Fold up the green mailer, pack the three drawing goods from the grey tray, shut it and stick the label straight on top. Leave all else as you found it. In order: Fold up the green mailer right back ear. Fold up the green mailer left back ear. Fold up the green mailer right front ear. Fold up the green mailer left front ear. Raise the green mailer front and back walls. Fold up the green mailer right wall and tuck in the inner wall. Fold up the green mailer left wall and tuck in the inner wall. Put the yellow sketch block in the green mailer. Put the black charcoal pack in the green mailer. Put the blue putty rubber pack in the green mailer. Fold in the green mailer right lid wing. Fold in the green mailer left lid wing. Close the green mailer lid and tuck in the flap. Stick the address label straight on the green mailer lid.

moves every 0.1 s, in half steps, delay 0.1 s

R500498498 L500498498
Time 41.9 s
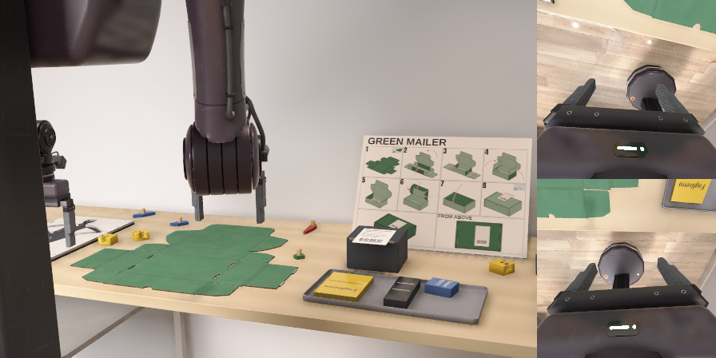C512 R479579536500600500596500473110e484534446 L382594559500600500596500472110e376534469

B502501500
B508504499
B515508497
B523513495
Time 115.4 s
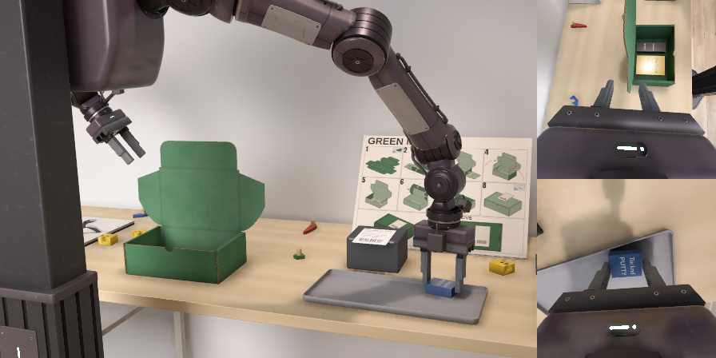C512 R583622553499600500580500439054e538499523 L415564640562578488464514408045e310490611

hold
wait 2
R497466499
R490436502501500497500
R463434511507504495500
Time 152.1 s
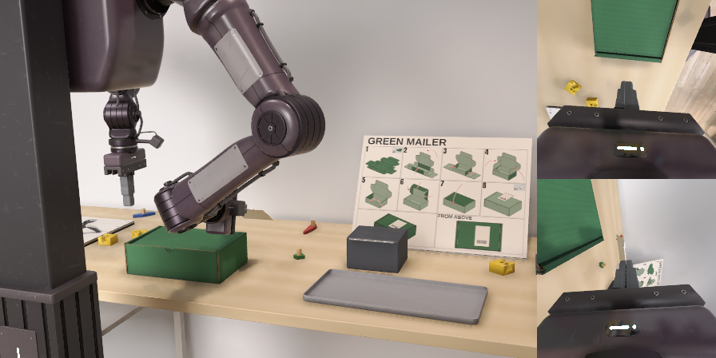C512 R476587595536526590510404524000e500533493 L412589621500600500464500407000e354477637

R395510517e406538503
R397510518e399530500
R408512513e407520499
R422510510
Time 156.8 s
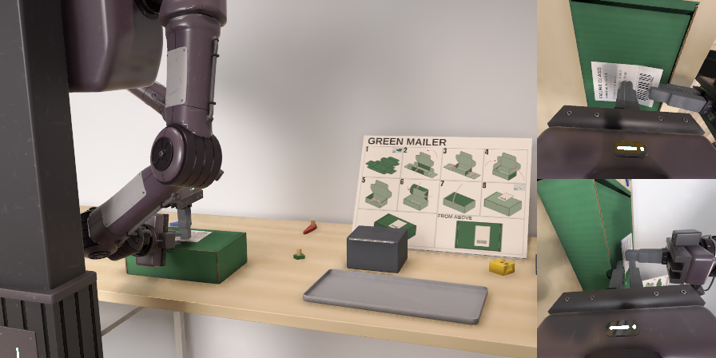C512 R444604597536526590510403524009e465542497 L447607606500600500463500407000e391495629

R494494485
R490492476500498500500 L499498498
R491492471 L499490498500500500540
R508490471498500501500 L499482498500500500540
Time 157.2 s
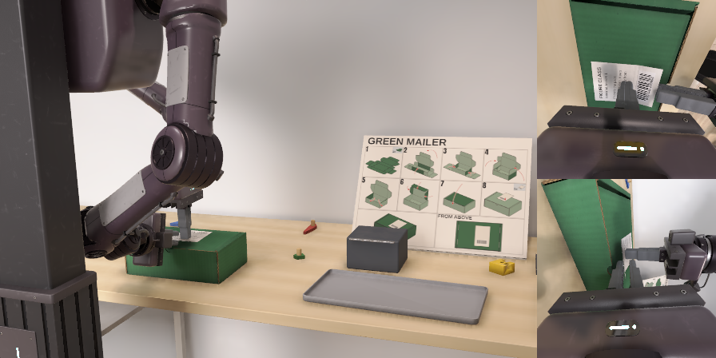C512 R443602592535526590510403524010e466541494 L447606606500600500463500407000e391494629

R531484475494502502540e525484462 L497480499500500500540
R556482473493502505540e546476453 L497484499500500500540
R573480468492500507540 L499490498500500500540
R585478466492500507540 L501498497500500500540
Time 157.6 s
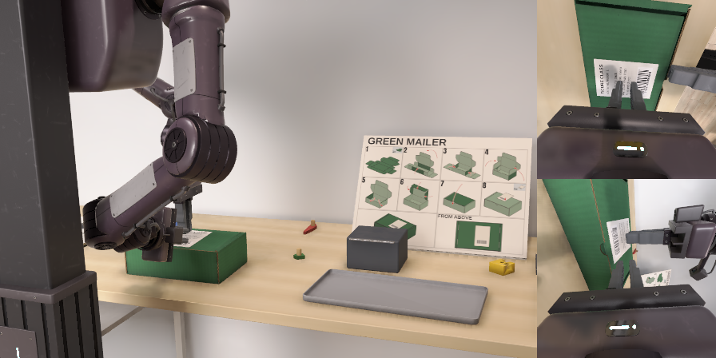C512 R454599586535532588513405529012e477536485 L447603606500600500463500407028e390492630

R593476464490502508540 L502502499500500500540
R593476464491502510540 L499506498
R592476465491504510540 L497508499
R582480469490504508540 L497510499
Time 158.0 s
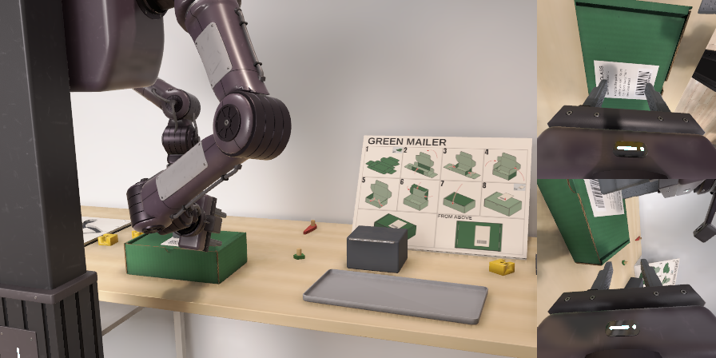C512 R475593579533541585521409536052e497525477 L448604606500600500463500407068e391493630

R569482472491502506540 L497512499
R554486478495500504540 L496514500
R539488484497502503529 L497514499
R518494491 L497510499
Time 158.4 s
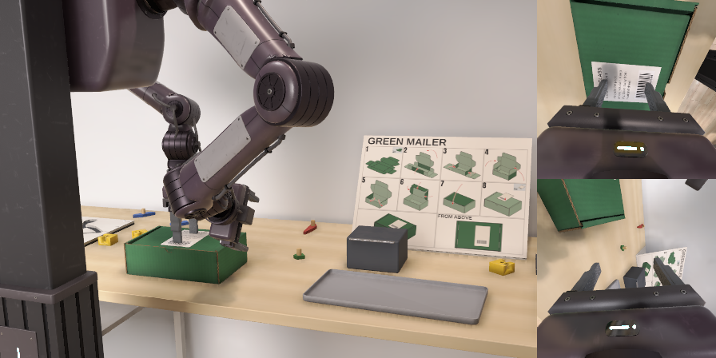C512 R488590574532547582525412540110e509515475 L448606606500600500463500407068e391495629

R504498499
hold
hold
hold
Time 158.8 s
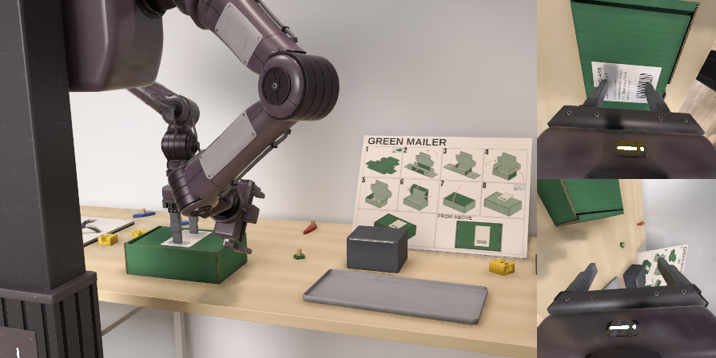C512 R489590573533547582525412540110e509514475 L448607606500600501463501407068e391495629

hold
hold
R496498501
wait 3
L490482502498500501523
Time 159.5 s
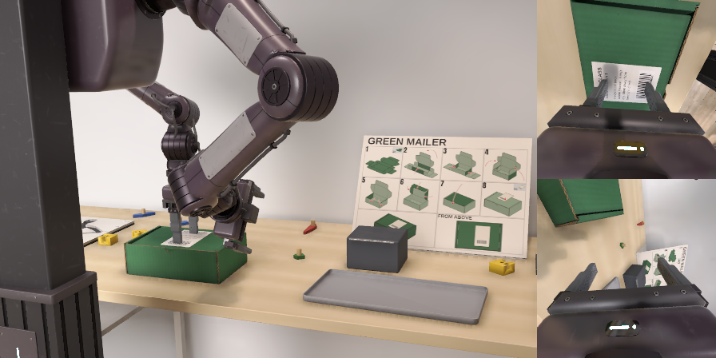C512 R489590574533547582525412540110e509515475 L448607606500600501463501407068e391495629

L479456506498500501540
L456446520499498496540
L428456531500496494540e420458532
L414468539501494493540
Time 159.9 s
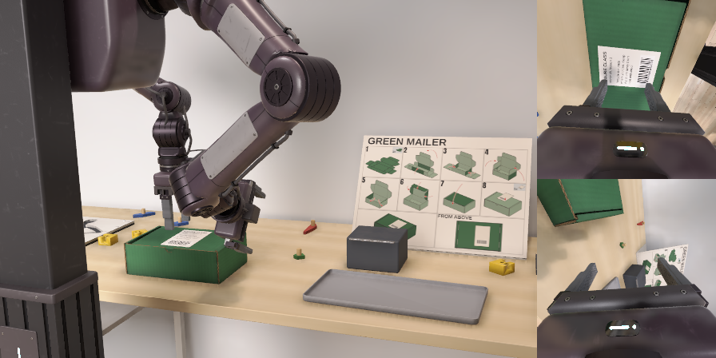C512 R489590574532547582525412540110e509515475 L439597611503600501465502406076e379487635

L410478543501494493534
L410482545501494493500
L414482543503494492500e398468498
L425484539504494494500
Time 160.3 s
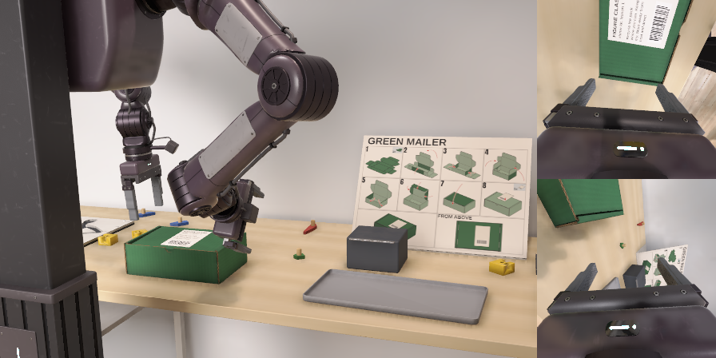C512 R488590574533547582525412540110e509515475 L419593621508600503470506405110e355480637

L435486533502496495500
L451490524500498496500e429492484
L466492516501498497500e448506482
L483496507e472508490
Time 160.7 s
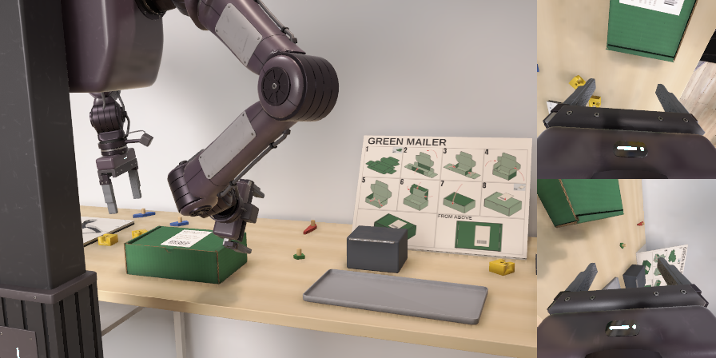C512 R488590574533547582525412540110e509515475 L408590627512599505472508404110e339478633

L494500500
hold
hold
hold
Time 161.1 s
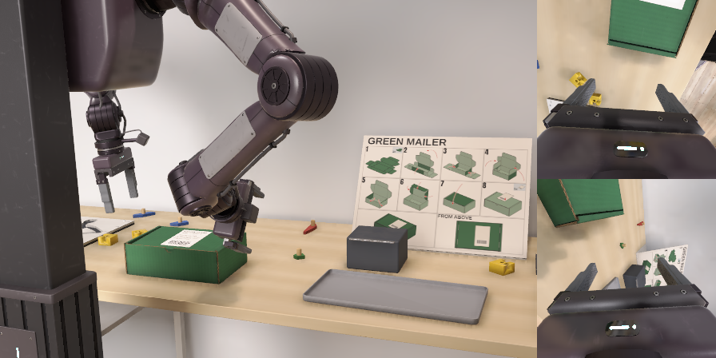C512 R489590574533547582525412540110e509515475 L407590627511599505472508404110e338479633

hold
L499498498
L501498497
hold
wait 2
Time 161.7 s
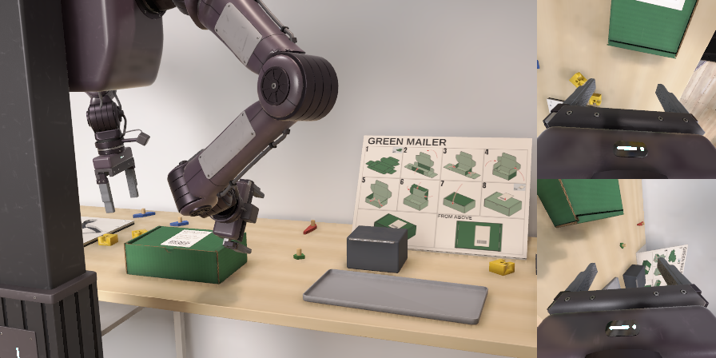C512 R488590574533547582525412540110e509515475 L407590627511599505472508404110e338479633

hold
hold
hold
hold
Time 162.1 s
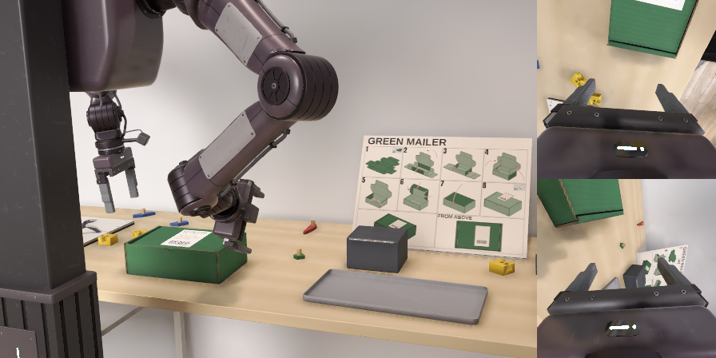C512 R488590574533547582525412540110e509515475 L407590627511599505472508404110e338479633

hold
hold
hold
hold
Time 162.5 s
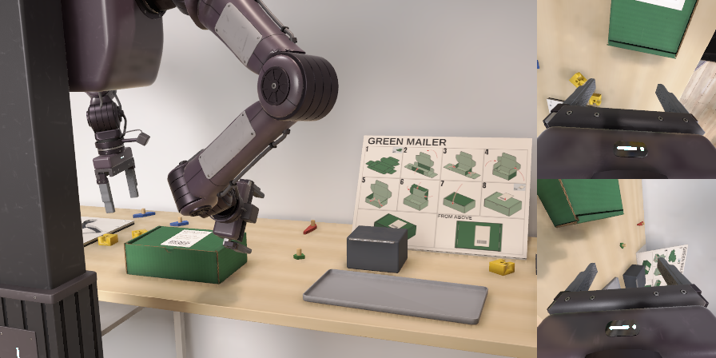C512 R488590574533547582525412540110e509515475 L407590627511599505472508404110e338479633

done
